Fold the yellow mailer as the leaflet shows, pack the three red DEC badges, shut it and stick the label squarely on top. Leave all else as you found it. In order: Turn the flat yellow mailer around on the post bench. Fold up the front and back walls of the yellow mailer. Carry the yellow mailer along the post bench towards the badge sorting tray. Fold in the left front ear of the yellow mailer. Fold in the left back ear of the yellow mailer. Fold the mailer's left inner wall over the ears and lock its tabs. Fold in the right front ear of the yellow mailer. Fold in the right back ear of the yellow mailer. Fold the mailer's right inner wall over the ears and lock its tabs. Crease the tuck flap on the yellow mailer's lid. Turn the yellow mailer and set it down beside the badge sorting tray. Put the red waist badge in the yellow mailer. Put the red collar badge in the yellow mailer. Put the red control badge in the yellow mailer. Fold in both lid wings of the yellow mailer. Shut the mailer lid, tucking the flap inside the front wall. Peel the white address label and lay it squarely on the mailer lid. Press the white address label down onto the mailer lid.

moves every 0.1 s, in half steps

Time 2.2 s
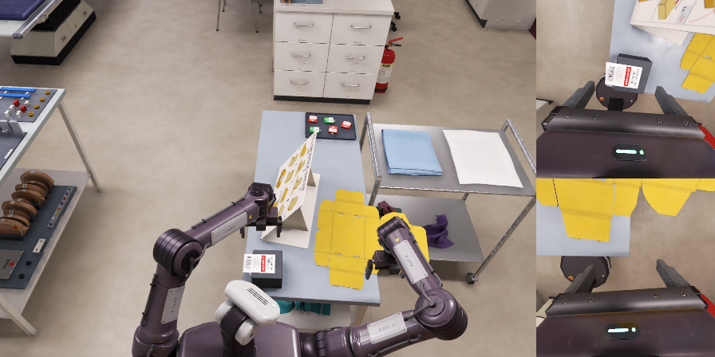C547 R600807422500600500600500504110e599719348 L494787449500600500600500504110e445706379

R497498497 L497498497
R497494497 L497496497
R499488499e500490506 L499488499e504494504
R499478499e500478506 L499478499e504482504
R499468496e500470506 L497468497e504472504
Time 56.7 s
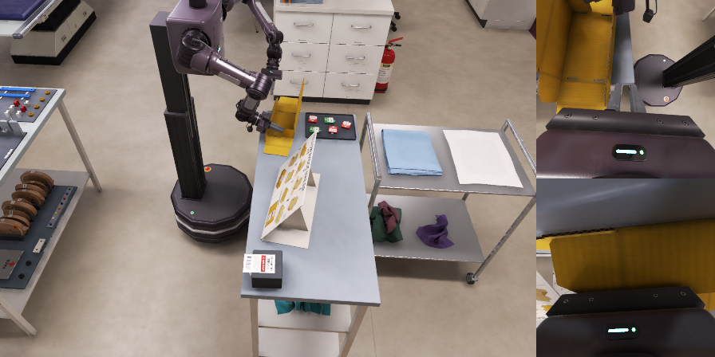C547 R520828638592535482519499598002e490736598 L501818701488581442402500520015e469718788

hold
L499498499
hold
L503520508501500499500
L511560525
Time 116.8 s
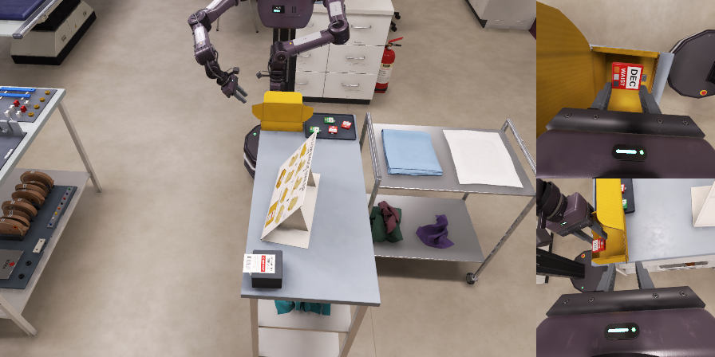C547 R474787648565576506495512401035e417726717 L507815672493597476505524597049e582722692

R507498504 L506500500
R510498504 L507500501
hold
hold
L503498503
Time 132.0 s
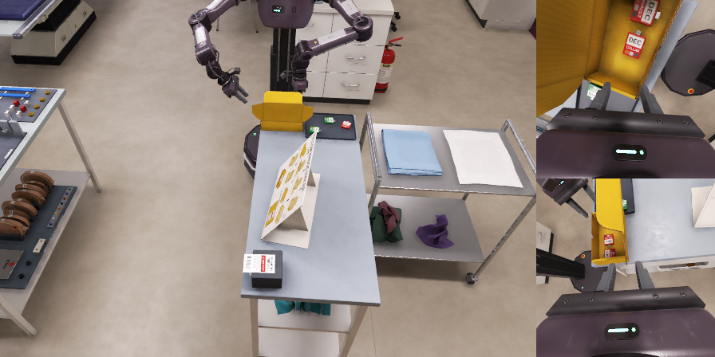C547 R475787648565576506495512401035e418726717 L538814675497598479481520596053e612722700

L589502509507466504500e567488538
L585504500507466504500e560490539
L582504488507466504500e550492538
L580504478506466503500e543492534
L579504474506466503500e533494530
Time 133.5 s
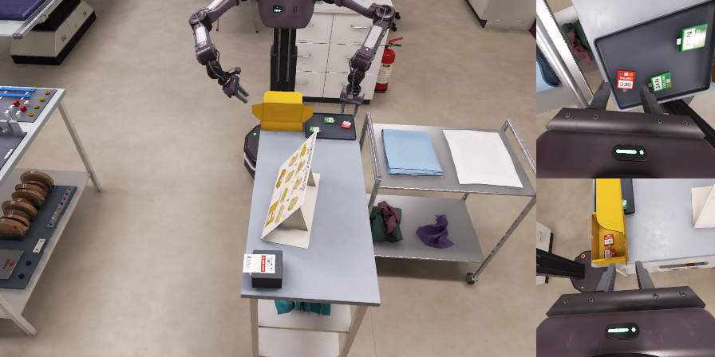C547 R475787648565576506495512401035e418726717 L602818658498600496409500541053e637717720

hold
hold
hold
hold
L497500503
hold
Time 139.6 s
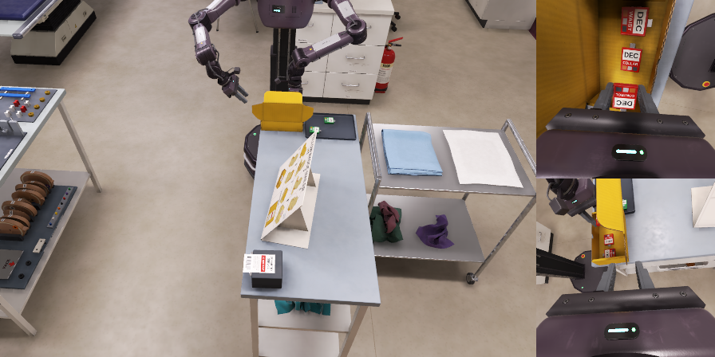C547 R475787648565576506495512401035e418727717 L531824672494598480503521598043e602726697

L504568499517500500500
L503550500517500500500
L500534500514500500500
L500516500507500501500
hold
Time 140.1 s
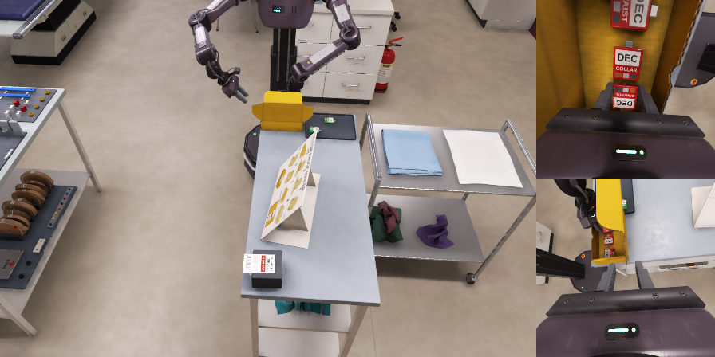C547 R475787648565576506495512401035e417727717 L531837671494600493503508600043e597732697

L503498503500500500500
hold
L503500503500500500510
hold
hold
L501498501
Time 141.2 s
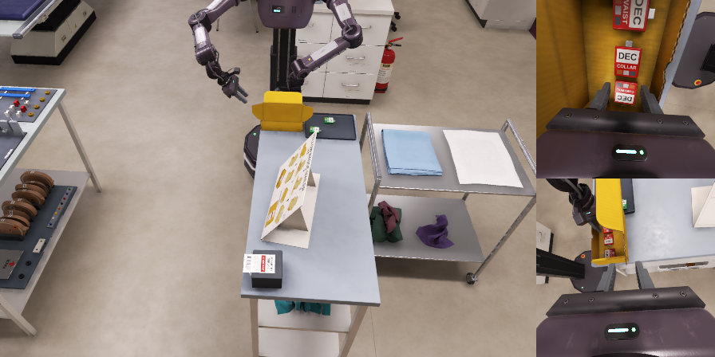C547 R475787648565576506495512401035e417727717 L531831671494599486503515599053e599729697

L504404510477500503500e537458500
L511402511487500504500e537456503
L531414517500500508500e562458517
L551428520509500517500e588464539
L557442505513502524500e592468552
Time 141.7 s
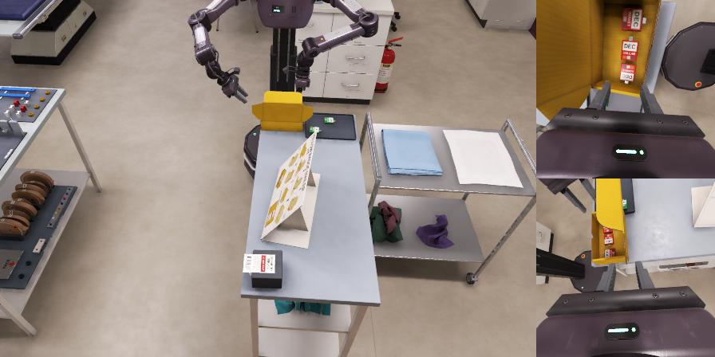C547 R474787648565576506495512401035e418726717 L537809675486597480502520598053e616718701

L552450487514502525500e579476553
L548450471517502528500e561484549
L545448463519502530500e548480542
L545450457520502531500
L544454453519502530500
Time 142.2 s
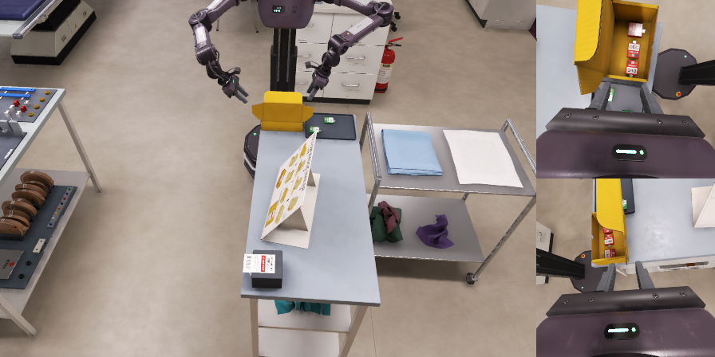C547 R475787648565576506495512401035e418727717 L552794665458591498500502600053e634712715

L541462445519502530500
L539472438519502530500
L532486428517502528500
L525498423514502525500e439500442
L515500448510500516500
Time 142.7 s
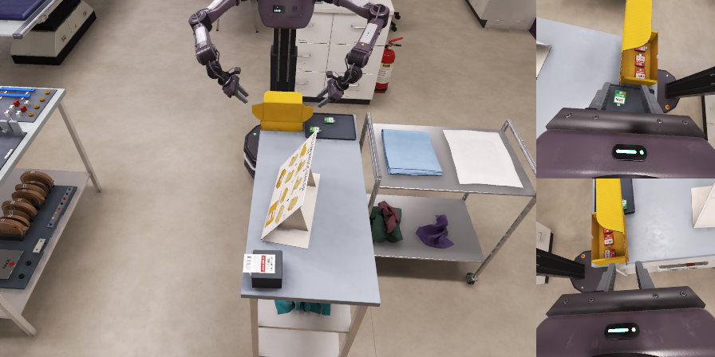C547 R475787648565576506495512401035e418726717 L560790647437577512504487599053e627711708

L506496480
hold
hold
hold
hold
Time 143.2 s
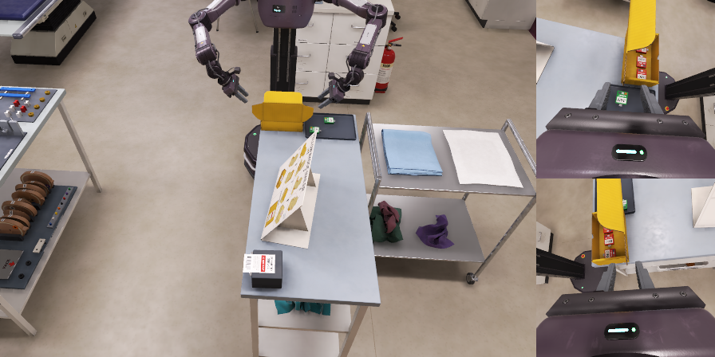C547 R475787648565576506495512401035e417726717 L561789645436576513504486599053e625711707

L497502500
L499502501
hold
hold
hold
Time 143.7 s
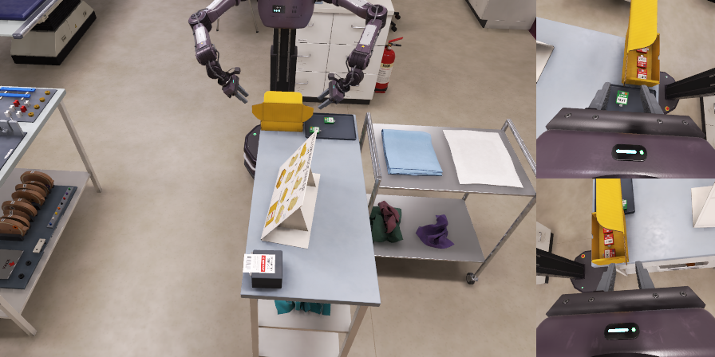C547 R475787648565576506495512401035e417726717 L561790644436576513504486599053e625711706

hold
R520522503500500500495e514502486 L479516504497500500477
R538546504503498500500e524502481 L458532506497502500500
R540548505e524502481 L456536507
R534538505e518502487 L466534506
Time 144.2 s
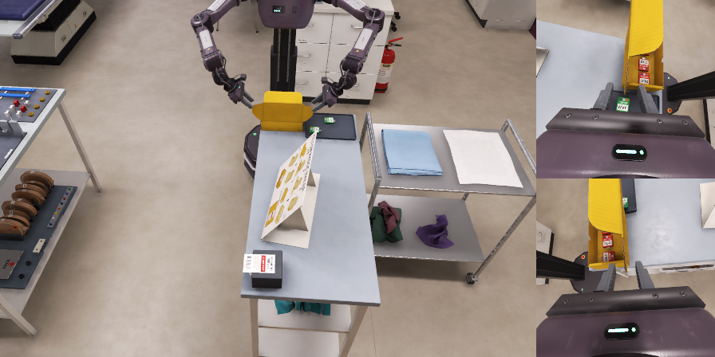C547 R482796648565576508496514401035e420727715 L553797645436576513505487599037e622715705

R531534508e516504490 L472532511
R530530510e518508490 L476526510
R518518507 L486516509
hold
hold
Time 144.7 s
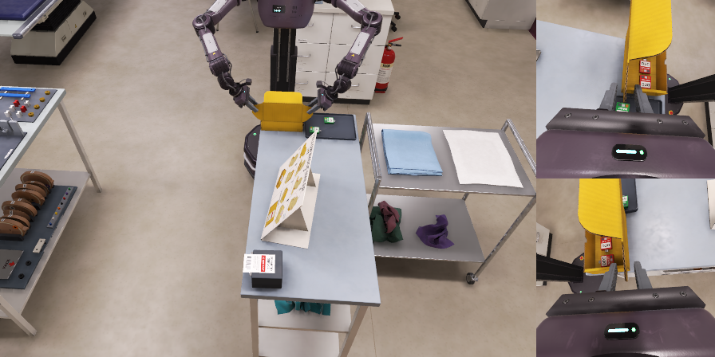C547 R487802649565576507496513401030e422728714 L549802646436576513504487599030e620718704

hold
L500498503
hold
R496496504 L500496503
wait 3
R500498503500500500470 L501498504499500499470
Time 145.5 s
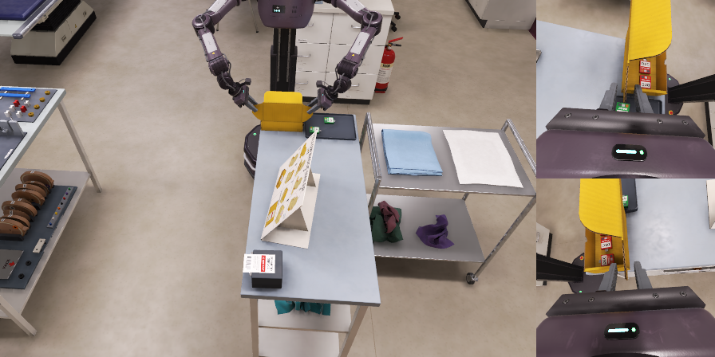C547 R486801649565576507496513401030e422728714 L549801646436576513504487599030e620718704

hold
hold
hold
hold
hold
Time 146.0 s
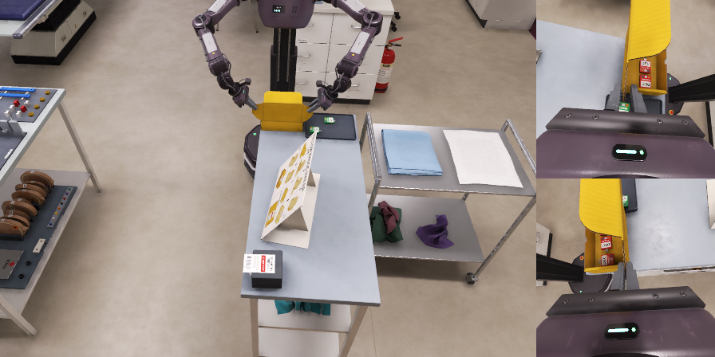C547 R486801649565576507496513401003e422728714 L549801646436576512504488599016e621718704

hold
hold
R501500507497504500500 L497498506499496501500
R501500513493518501500 L499498513493482499500
R503500520489530503500 L497498520487468499500
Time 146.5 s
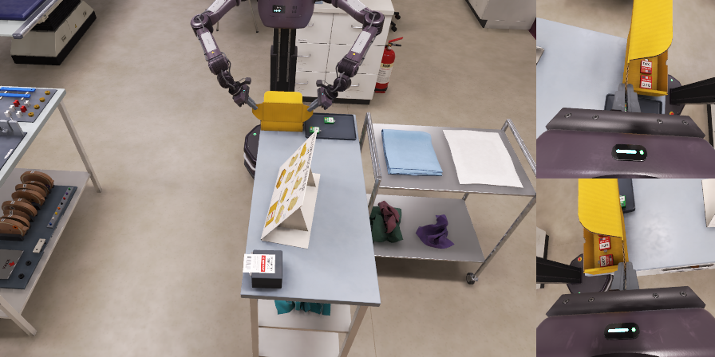C547 R486801650564577502490511401002e418730718 L549801647436577507498489599002e624719707

R504500524486536503500 L497498523486464500500
R504500524487538501500 L497500523486464500500
R504502521487536501500 L496500518487464501500
R506502520486536500500 L496502518486464503500
R506504520486536497500 L494502520486466503500
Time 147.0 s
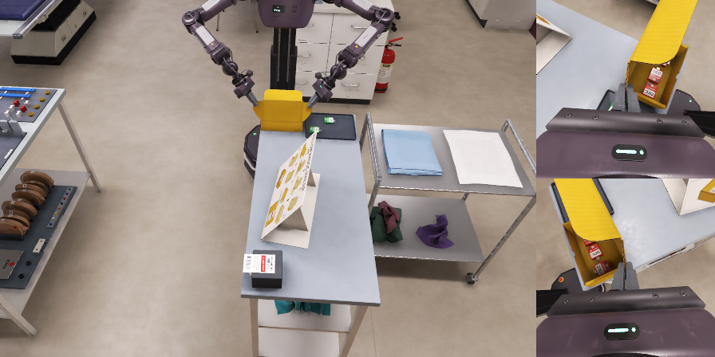C547 R487801655558576470456497410002e405734737 L549801652440576475464503593002e638722723

R507504521486534497500 L493502521487466504500
R507504521486534497500 L493504521487466504500e516504527
R509504520487534496500 L494504520486466506500
R509504517489534494500 L493504518487464507500
R509506517489536494500 L492504517487464507500
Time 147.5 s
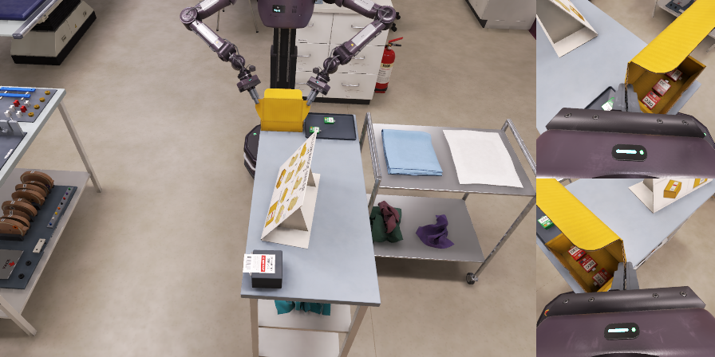C547 R489802660545569443429489431002e401736749 L548802658451569446434511575002e643725732

R510506516487536493500e504520516 L492504517489466509500
R510506516487534493500 L492504514489466509500
R511504514489534492500 L490504513489466509500
R510506513490534490500 L490506513490466510500
R510506513490534490500 L490506513489466511500
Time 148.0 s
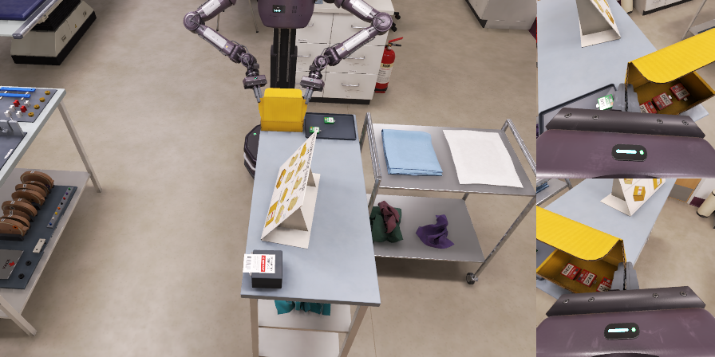C547 R491803664526559424409489461002e404744753 L546803661468559426412511547002e640734733

R510506513487534490500 L490506513489468511500
R510506510487534490500 L490506510489468511500
R510506510489534489500 L490506510490466513500e439562476
R510506507490534487500 L490506510490466513500
R509506508487532487500 L490506507487468513500
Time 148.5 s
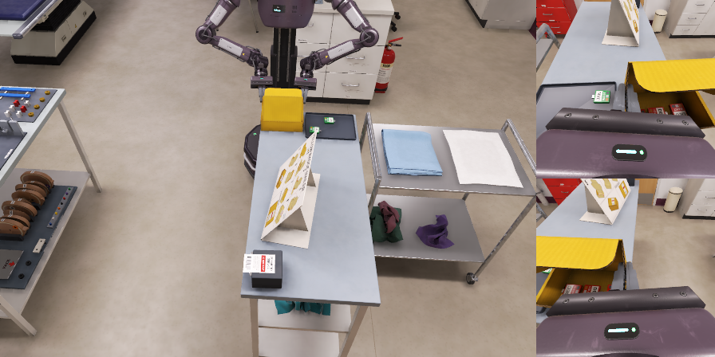C547 R494805666504550413400497494002e419761752 L544805664489549414401503514002e625751729

R507508510483528489500 L490508510485472513500e428568507
R506510514479524490500e565546519 L492510514479476513500e437572539
R504514518472518492500e558542541 L496514518470482510500e448572575
R503518520465512496500e551534553 L499518521465488507500e457562589
R500520520462506499500e546526553 L502522521463496503500e464544577
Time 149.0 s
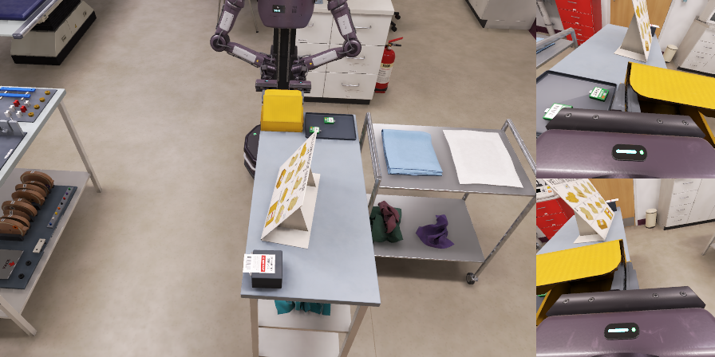C547 R495809670489528405401506513002e436773760 L542809668503528404400493495002e609769742

R499522518462502502500e544522549 L503524517462500502500e464532562
R497524514462500502500e550520544 L503526514460500500500e455530557
R499524513467500502500e553518535 L503524511466500500500e452526548
R499514507482500502500e533510518 L501514507482500499500e470514527
hold
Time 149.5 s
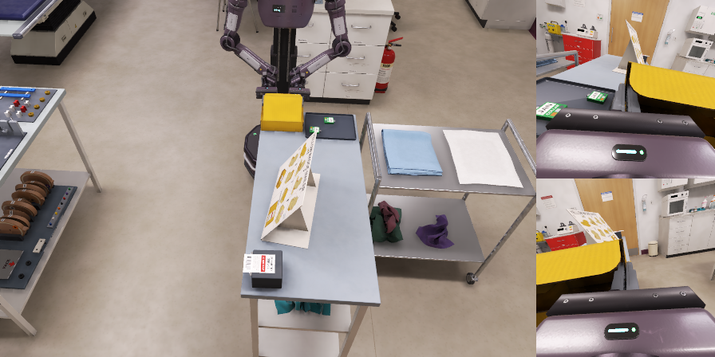C547 R495815674490499401401507510002e447778771 L542814672502498400400492498002e599776756

L500500500
hold
R499496501499502499540
R499496501499502499540
R500498500499500499540
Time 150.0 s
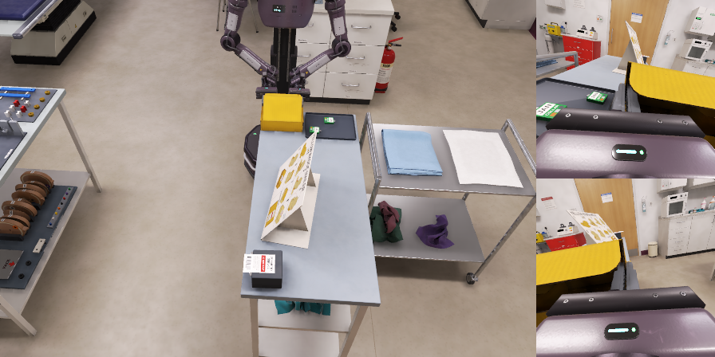C547 R495815674489498401401508511010e447778771 L543815671502498400400492498002e599776756

R500498500500500500540 L501500501
R501498501500500500533
hold
hold
hold
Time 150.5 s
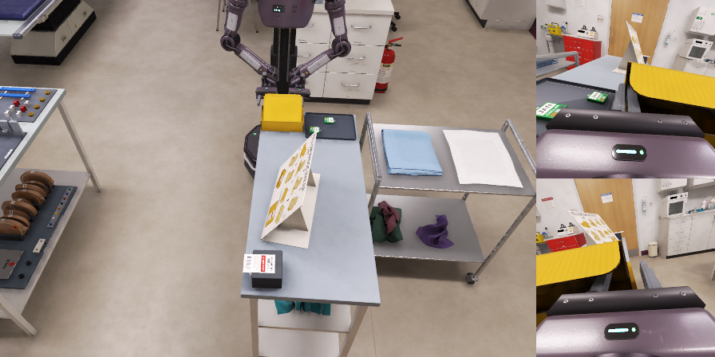C547 R495815673489498401401508511050e447778771 L543815671503498400400492498002e599776756

R500500514
R497500551501498501500e493496550
R486502574504494504500e474486581
R454502555510484510500e425466567
R435498526516476515500e388448530
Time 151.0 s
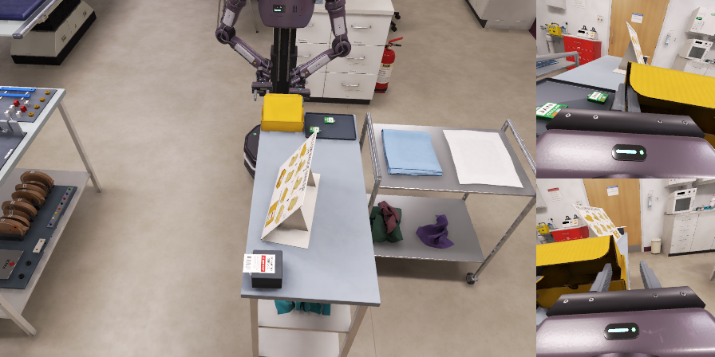C547 R489815686498504400400502502050e439774783 L543814672503498400400492498002e599776756

R448490507517474517500
R475480500516474518500
R496472501516474518500
R506468503517474517500
R509466503518472518500
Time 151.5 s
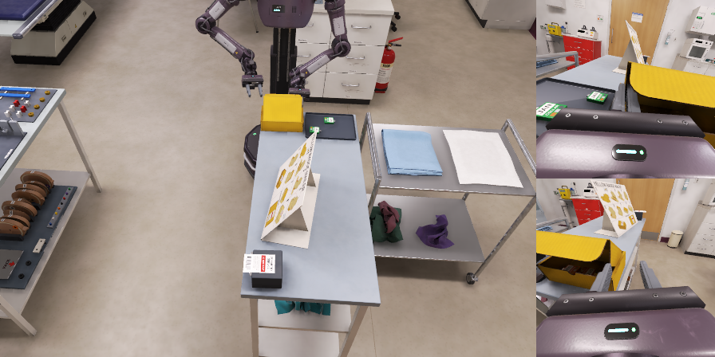C547 R484810686519520404403489479050e414758781 L542815671503498400400492498002e599776756

R508464500517472520500
R507464501516472518500
R507464501517472517500
R509466503518472518500
R509468503518472518500
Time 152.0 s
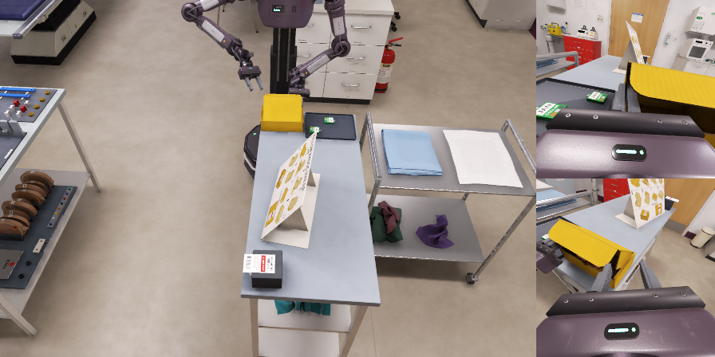C547 R486799686539543419417478448050e399739774 L542815671503498400400492497002e599776756

R513470501518472518500
R517474500518472518500
R521480498517472517500
R527486498517472517500
R533492496518472518500
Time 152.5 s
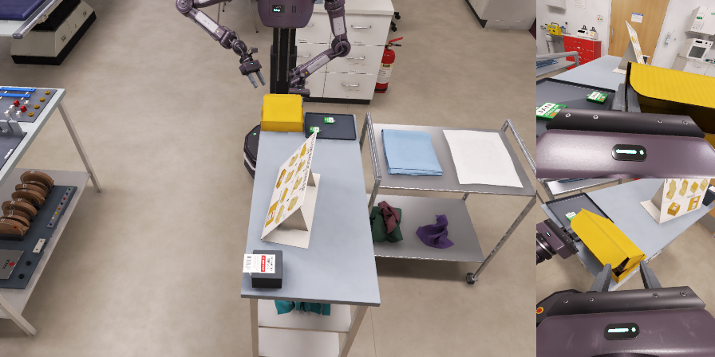C547 R491794685549563440438476425050e394727767 L542815671503498400400492498002e599776756

R538498493518472521500
R540500491518472521500
R542500491518470518500
R542502494520470520500
R542502494520472520500
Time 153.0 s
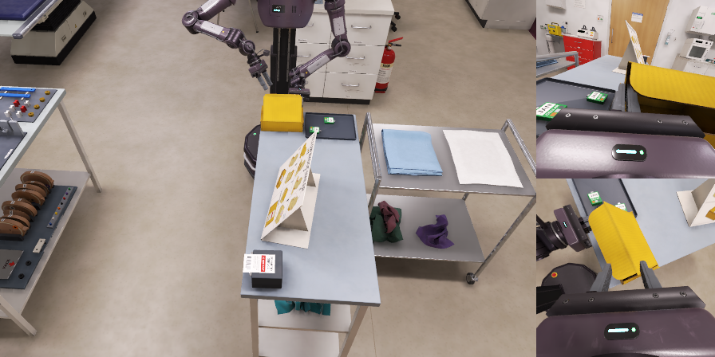C547 R501793682550578463462481409050e403741748 L542815671503498400400492497002e599776756

R541502493520472520500e562514395
R540502491520472520500e563496394
R537502491517472520500e563484402
R534506494514476517500e559476418
R525516497511482514500e545474440
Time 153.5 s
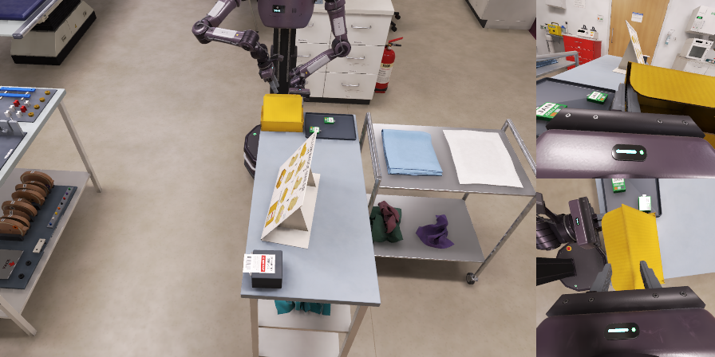C547 R512795678540591491491494401050e420739722 L542815671503499400400492497002e599776756

R516528499509488508500e529480462
R508540500e513492484
R501542501500498500500e504504499
R499524501
R500506503
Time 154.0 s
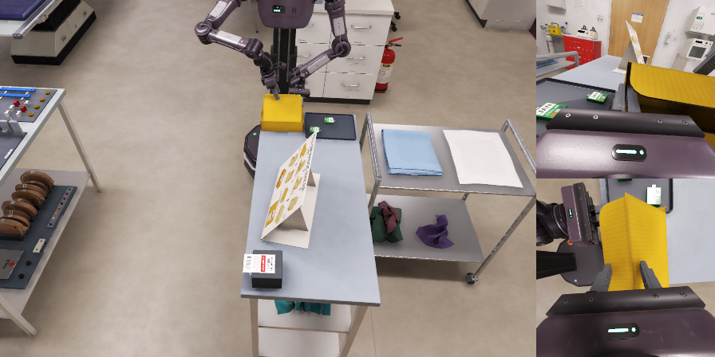C547 R514804678538592495496496400050e423738717 L542815671503498400400492498002e599777756

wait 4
R501500501
hold
hold
R501498501 L501498501499500501528
hold
hold
hold
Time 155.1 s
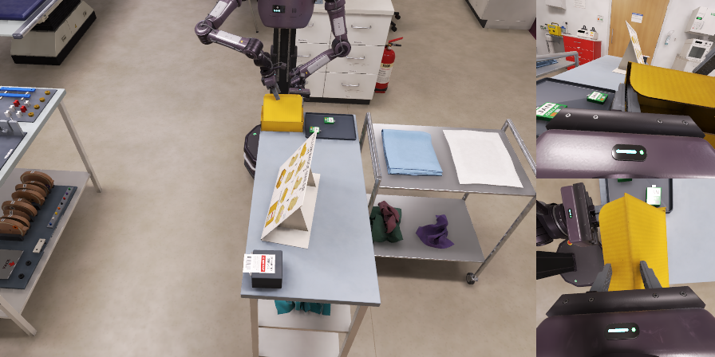C547 R514804678538592495495496400050e423738717 L542815671503498400400492498003e599777756

hold
L500500503
hold
L503500531500502500500e506500523
L507500566501504499500e517498556
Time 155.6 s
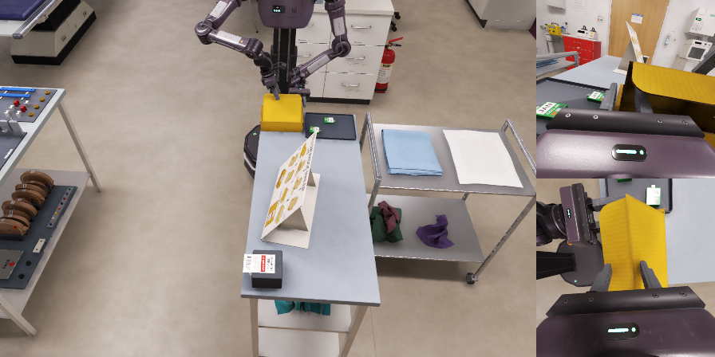C547 R514804677538592495495496400050e423738717 L543815674502498400400492498030e600777758

L531502565507510493500e554482565
L562502536510518487500e594460550
L565498505513524484500e603446526
L545496486514526483500e592444498
L522492474514526483500
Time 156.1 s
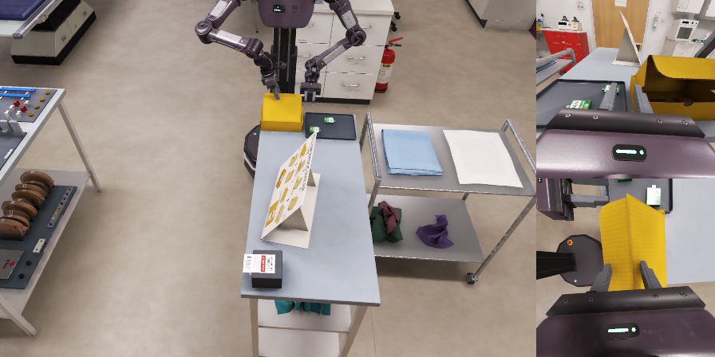C547 R514804678538592495495496400050e423738717 L555815681485509402401503515030e622766768

L508490469514526483500
L503488469514528483500
L501488467515528482500
L501488467517528483500
L501486467517528483500
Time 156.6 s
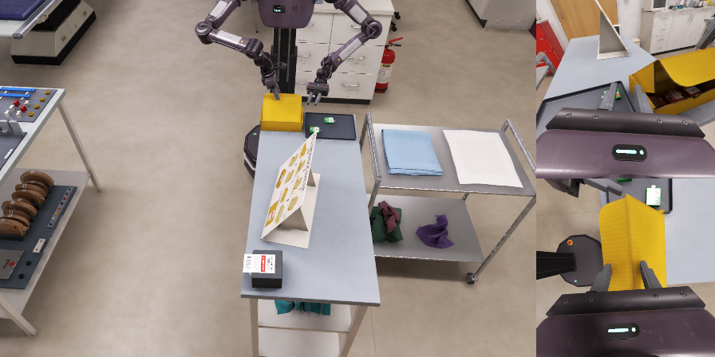C547 R514804678538592495495496400050e423738717 L556813672465525410409514539030e638750759

L503486469515528482500
L503486469515528482500
L501488470515528482500
L501490470514528483500
L500492472515526484500
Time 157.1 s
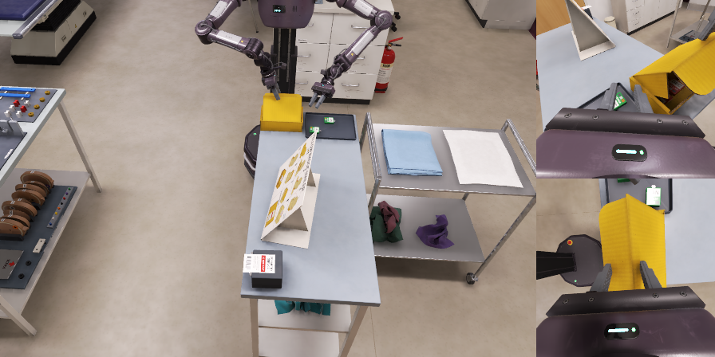C547 R514804678538592495495496400050e423738717 L557809662448547428428522566030e645736751

L496492473517526483500
L489496475515526482500
L481500473514526483500
L472504472517526483500
L463508472517528483500
